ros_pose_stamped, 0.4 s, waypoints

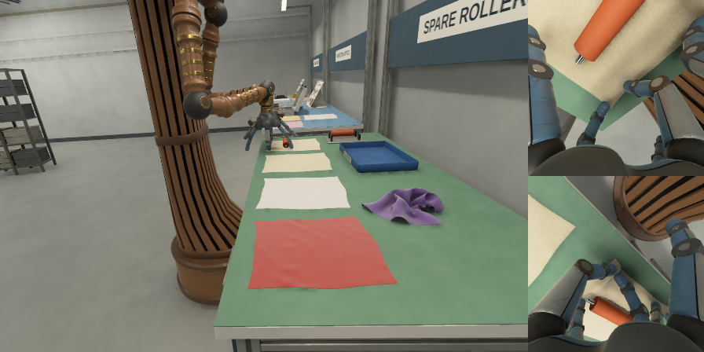R 344 -53 836, 0 0 -100, 1 100 0, 0, tips 0 -12 176, 116 0 177, 0 8 174, -116 0 177. L 345 112 842, 0 0 -100, -1 -100 0, 44, tips 0 32 179, 144 0 160, 0 -31 179, -146 0 158. Base. Camera 436 -1435 1186, -9 93 -34, 100 7 -7
right_pose: {position: {x: 0.3440, y: -0.0529, z: 0.8362}, orientation: {x: -0.005, y: -1.000, z: 0.000, w: 0.000}}
right_gripper: {position: 0.0003}
right_thumb: {thumb_x: 0.0000, thumb_y: -0.0122, thumb_z: 0.1760}
right_index: {index_x: 0.1155, index_y: 0.0000, index_z: 0.1773}
right_middle: {middle_x: 0.0001, middle_y: 0.0077, middle_z: 0.1744}
right_ring: {ring_x: -0.1156, ring_y: 0.0000, ring_z: 0.1769}
left_pose: {position: {x: 0.3446, y: 0.1121, z: 0.8422}, orientation: {x: 1.000, y: -0.006, z: 0.000, w: 0.000}}
left_gripper: {position: 0.0436}
left_thumb: {thumb_x: 0.0000, thumb_y: 0.0319, thumb_z: 0.1790}
left_index: {index_x: 0.1437, index_y: 0.0001, index_z: 0.1597}
left_middle: {middle_x: -0.0001, middle_y: -0.0313, middle_z: 0.1788}
left_ring: {ring_x: -0.1458, ring_y: -0.0003, ring_z: 0.1576}
base: {forward: 0.0000, left: 0.0000, turn_left: 0.000}

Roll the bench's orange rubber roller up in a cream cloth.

right_pose: {position: {x: 0.3441, y: -0.0530, z: 0.8358}, orientation: {x: 0.000, y: -1.000, z: -0.001, w: 0.001}}
right_gripper: {position: 0.0000}
right_thumb: {thumb_x: 0.0000, thumb_y: -0.0103, thumb_z: 0.1750}
right_index: {index_x: 0.1151, index_y: 0.0000, index_z: 0.1775}
right_middle: {middle_x: 0.0001, middle_y: 0.0054, middle_z: 0.1730}
right_ring: {ring_x: -0.1157, ring_y: 0.0000, ring_z: 0.1768}
left_pose: {position: {x: 0.3447, y: 0.1118, z: 0.8397}, orientation: {x: 1.000, y: -0.008, z: -0.004, w: -0.001}}
left_gripper: {position: 0.0438}
left_thumb: {thumb_x: 0.0000, thumb_y: 0.0320, thumb_z: 0.1790}
left_index: {index_x: 0.1465, index_y: 0.0001, index_z: 0.1569}
left_middle: {middle_x: -0.0001, middle_y: -0.0315, middle_z: 0.1788}
left_ring: {ring_x: -0.1461, ring_y: -0.0003, ring_z: 0.1570}
base: {forward: 0.0002, left: 0.0005, turn_left: 0.000}
